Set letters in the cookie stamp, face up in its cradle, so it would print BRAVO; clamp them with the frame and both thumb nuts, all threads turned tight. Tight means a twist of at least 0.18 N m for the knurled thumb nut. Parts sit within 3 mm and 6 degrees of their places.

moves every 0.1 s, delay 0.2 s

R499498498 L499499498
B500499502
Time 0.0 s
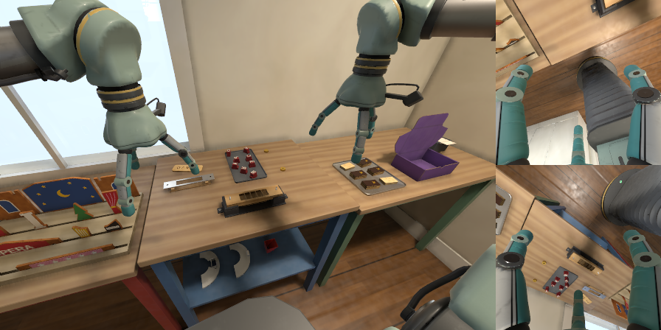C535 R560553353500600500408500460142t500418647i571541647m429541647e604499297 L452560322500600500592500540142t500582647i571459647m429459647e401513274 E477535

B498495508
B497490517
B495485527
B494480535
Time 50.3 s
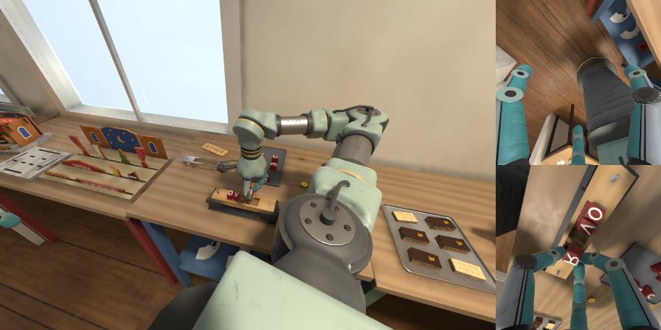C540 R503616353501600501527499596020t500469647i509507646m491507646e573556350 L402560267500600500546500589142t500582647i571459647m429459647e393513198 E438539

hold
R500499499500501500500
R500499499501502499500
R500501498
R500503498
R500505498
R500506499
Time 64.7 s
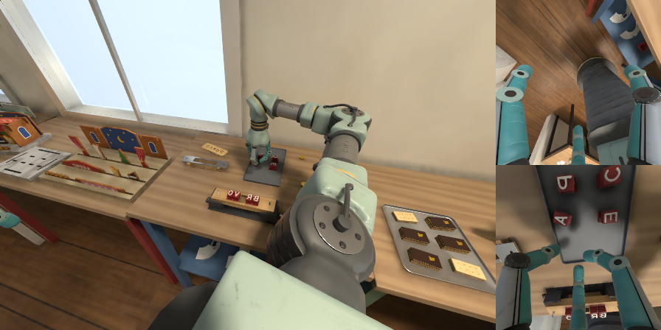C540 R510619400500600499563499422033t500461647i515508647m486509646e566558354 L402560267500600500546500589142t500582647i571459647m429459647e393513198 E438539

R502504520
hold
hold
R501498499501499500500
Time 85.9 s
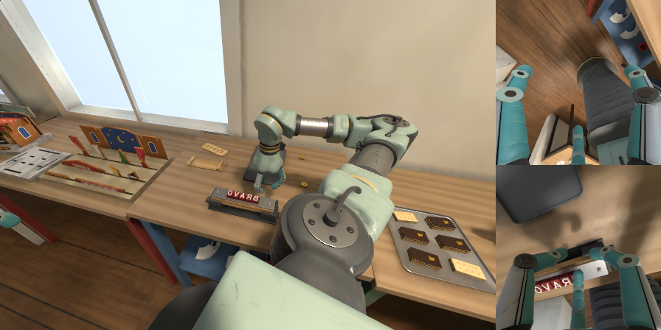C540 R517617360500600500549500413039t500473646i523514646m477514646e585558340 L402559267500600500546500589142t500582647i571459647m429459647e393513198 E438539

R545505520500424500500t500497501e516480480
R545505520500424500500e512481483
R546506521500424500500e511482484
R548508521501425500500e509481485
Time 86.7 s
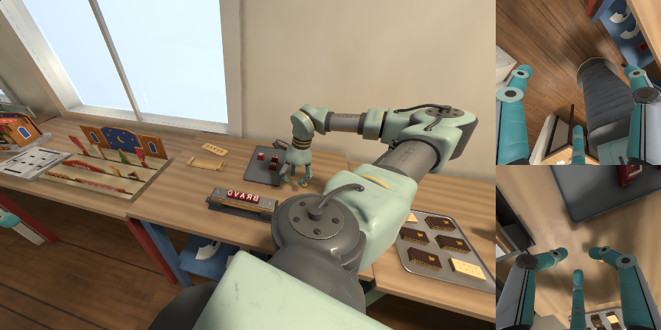C540 R545621374499600499588501548039t500473646i524513647m476513647e596546327 L402559267500600500546500589142t500582647i571459647m429459647e393513198 E438539

R529514512501468500500e499499501
R518509507501481500500e499503502
Re499502502
hold
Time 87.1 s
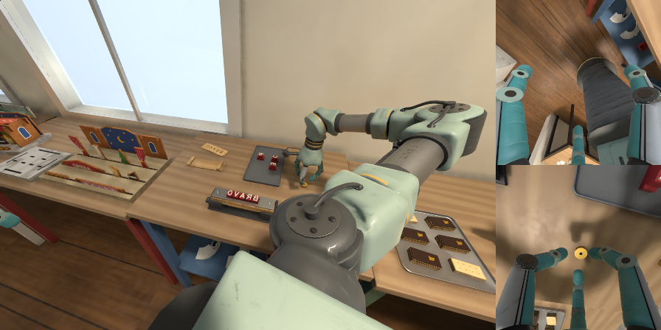C540 R557627380500600499550501587039t500473646i524513647m476513647e596544326 L402560267500600500546500589142t500582647i571459647m429459647e393513198 E438539

hold
R500499499
hold
R500499499
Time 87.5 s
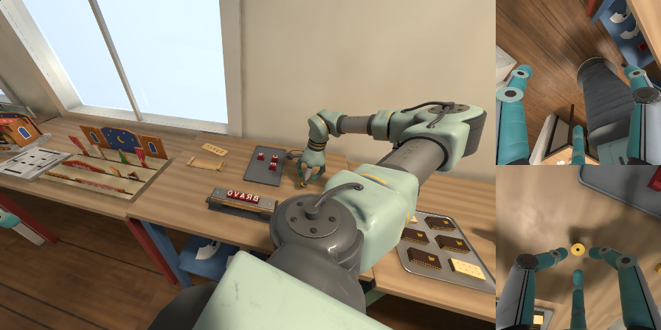C540 R559628381500600500543500590039t500473646i524513647m476513647e596545325 L402560267500600500546500589142t500582647i571459647m429459647e393513198 E438539

R499503499
R497507498
R496512498
R496514498
R498515498
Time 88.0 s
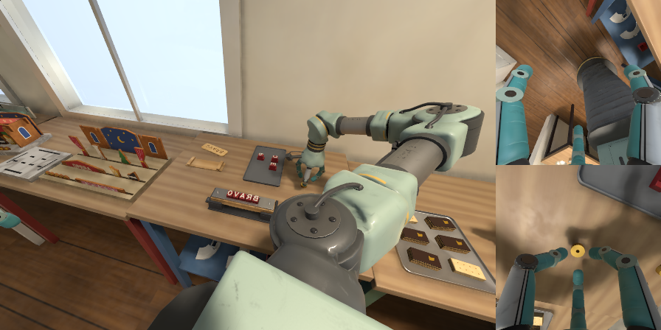C540 R559630381500600500543500590039t500473646i524513647m476513647e596545326 L402560267500600500546500589142t500582647i571459647m429459647e393513198 E438539

R499515498
R500511498
hold
hold
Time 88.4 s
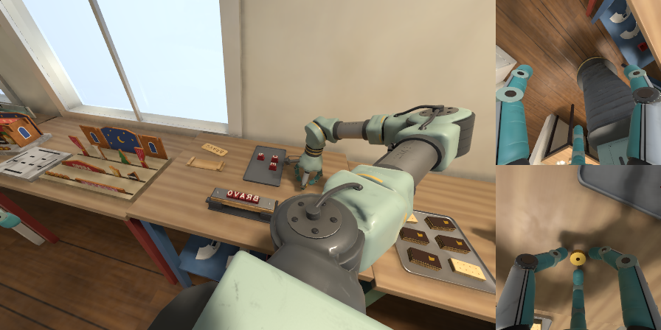C540 R558634380500600500543500590039t500473646i524513647m476513647e595547327 L402560267500600500546500589142t500582647i571459647m429459647e393513198 E438539

hold
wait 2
Rt500504500i495498500m505498500
hold
Rt500504500i495498500m505498500
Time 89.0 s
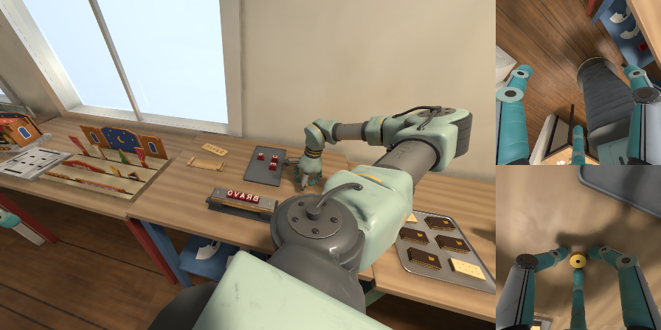C540 R558635381500600500543500590039t500473646i524513647m476513647e595547328 L402560267500600500546500589142t500582647i571459647m429459647e393513199 E438539

Rt500504500i495497500m505497500
Rt500504500
Rt500502500i499499500m501499500
Rt500504498i494496497m506496497
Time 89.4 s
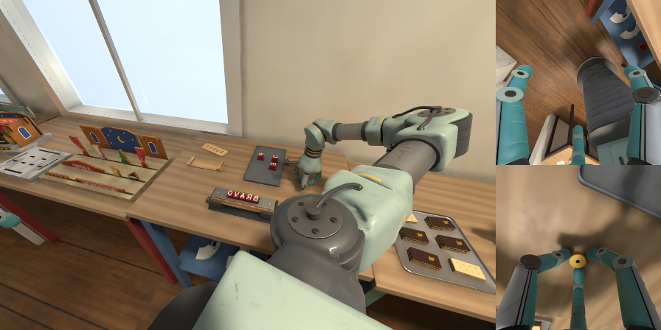C540 R558635381500600500543500590029t500478646i519511647m481511647e595547328 L402560267500600500546500589142t500582647i571459647m429459647e393513199 E438539

Rt500510496i487492493m513492493
Rt500514494i482490490m519489490
Rt500514494i482490490m518490490
R501494499500499500500
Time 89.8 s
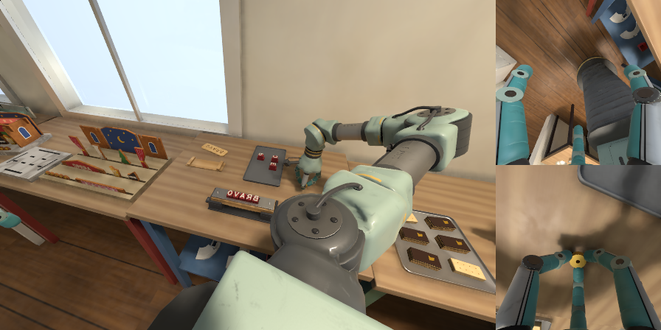C540 R558636381500600500543500590021t500481646i516509646m484509646e595547328 L402560267500600500546500589142t500582647i571459647m429459647e393513199 E438539

R501484499t500512494i484492491m516490491e501497498
R494473497500496500500i484492492m515491492e501491497
R479465493500491500500e497489502
R461465488500484500500e492487508
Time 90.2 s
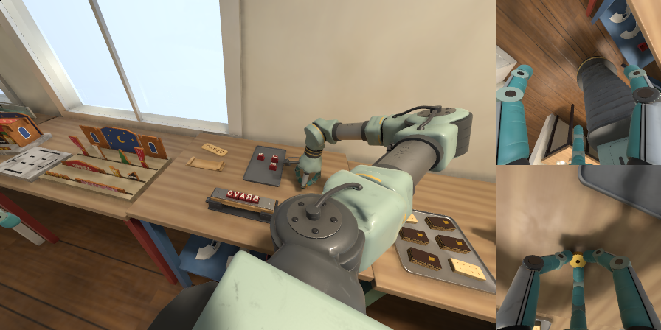C540 R558635380500600500542501591020t500481646i515508645m485509645e595547327 L402560267500600500546500589142t500582647i571459647m429459647e393513198 E438539

R445471485500478500500t500511495i485492492m514491492e486492517
R435478482500472500500i486492492e481496524
R429483481500468500500e476502530
R427485480500464500500t500510495
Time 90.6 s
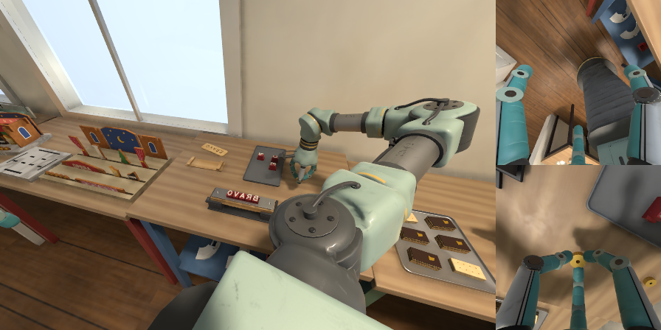C540 R549625378500600500530500595020t500482645i515509646m485509646e594543328 L402560267500600500546500589142t500582647i571459647m429459647e392513198 E438539

R427486480500462500500
R427486479500460500500
R427486479500460500500
R427487479500460500500
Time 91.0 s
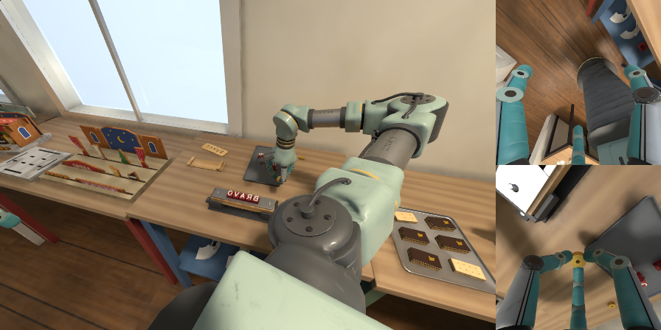C540 R528621373500600500495500600020t500481645i515508646m485509646e586544337 L402560267500600500546500589142t500582647i571459647m429459647e393513198 E438539

R427488479500461500500
R427489479500462501500t500512495i485492492m515491492
R427491479500465501500
R431494480500469501500
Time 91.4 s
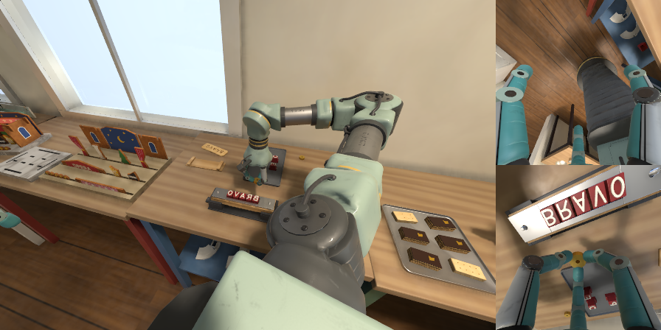C540 R506617367501600500455500589020t500481645i515508645m485509646e573548349 L402560267500600500546500589142t500582647i571459647m429459647e393513198 E438539

R437499482500475500500
R448503484500481500500t500511495i486493492m514491492
R460507488500486500500
R473507491500491501500i487493493m513491493
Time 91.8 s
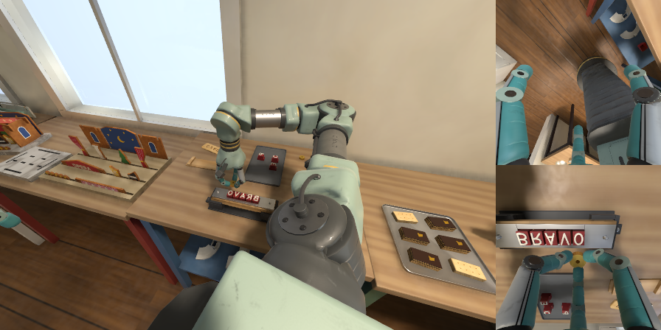C540 R484615361500600500427500569020t500481646i515508646m485509646e555557359 L402560267500600500546500589142t500582647i571459647m429459647e393513198 E438539

hold
hold
hold
R500499498500500500500
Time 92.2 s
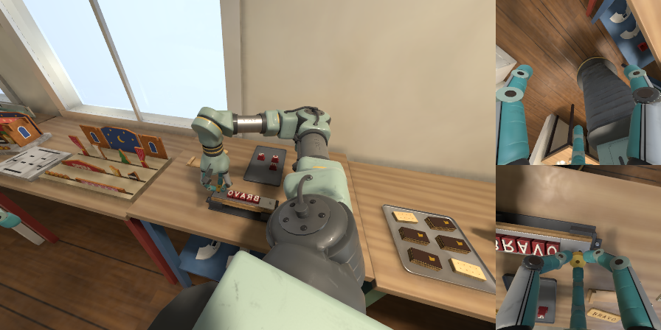C540 R475618362500600500419500559020t500481646i515508645m484508646e546562366 L403560271500600500547500589142t500582647i571459647m429459647e394513202 E438539

hold
hold
hold
R500499498
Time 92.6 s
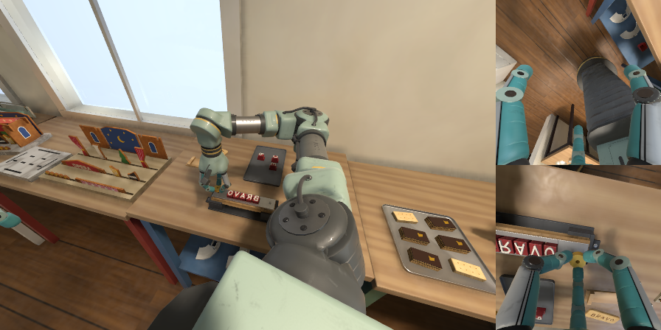C540 R473618358500600500419500559020t500481646i515508645m484508646e544562363 L402560267500600500546500589142t500582647i571459647m429459647e393513198 E438539

R500500498
R500502498
R500504499
R500505499
R501505499t500510495i488493494m513492493
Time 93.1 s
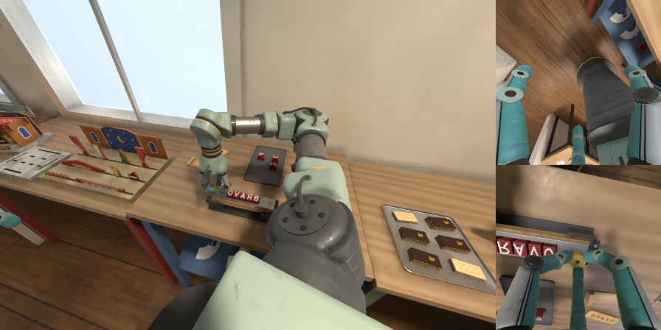C540 R475619361500600500419500559020t500481646i515508645m484508646e545563366 L403560271500600500547500589142t500582647i571459647m429459647e394513202 E438539

hold
hold
Rt500511495m514492492
Ri487492493
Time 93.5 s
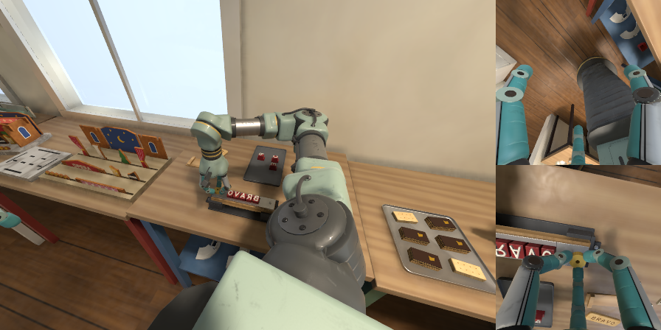C540 R475620362500600500419500559020t500481645i515508646m484509646e545563366 L403560271500600500547500589142t500582647i571459647m429459647e394513202 E438539

Rm515491492
Rt500512495
Ri486492493
hold
R501498498500504500500
R501498498500512500500
R501498498500526500500t500511495i487492493m513492493
R501498499500545500500
R501498499500561500500t500510495i487493493m512491493
R501498498500572500500t500509496
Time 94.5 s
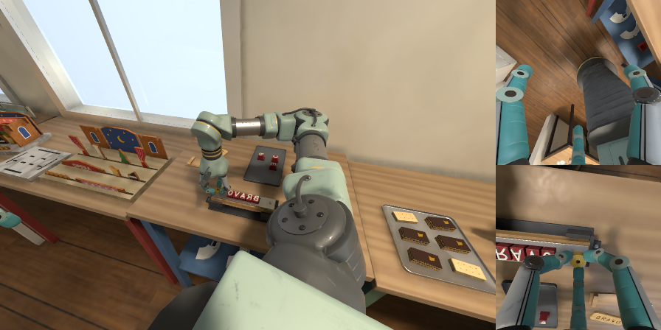C540 R475620362500600500425500566020t500482646i516508646m485509646e545563366 L403560271500600500547500589142t500582647i571459647m429459647e394513202 E438539

R500498498500577500500m511491494e497501501
R500498498500578500500i488494494
R500498499500579500500
R500498499500579500500
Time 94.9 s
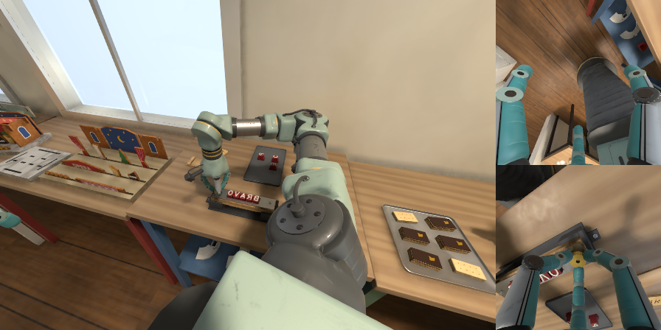C540 R475620361500600499482501598020t500481646i516508646m485509646e545564366 L403560271500600500547500589142t500582647i571459647m429459647e394513202 E438539

R500498499500579500500
R500498499500579500500
R500498499500579500500
R500499499500579500500
